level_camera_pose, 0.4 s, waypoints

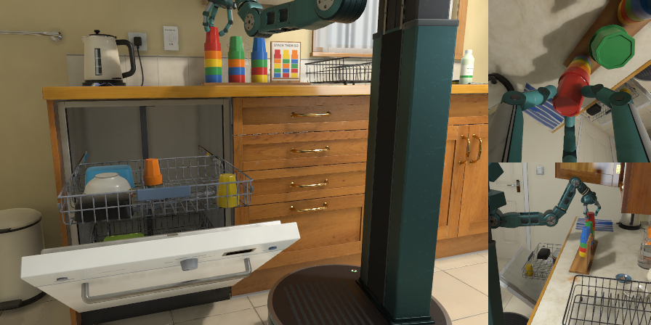R -116 -233 1492, -27 96 5, 37 15 -92, 47, tips 0 -32 152, 26 15 152, -29 17 152. Base. Camera 890, 0 19 98, 100 1 0
R471442623473596505537515408047t500500500i500500500m500500500 B500500500

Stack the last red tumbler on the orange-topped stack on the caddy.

R473436623463593502536516408062t500492500i509506500m493504500
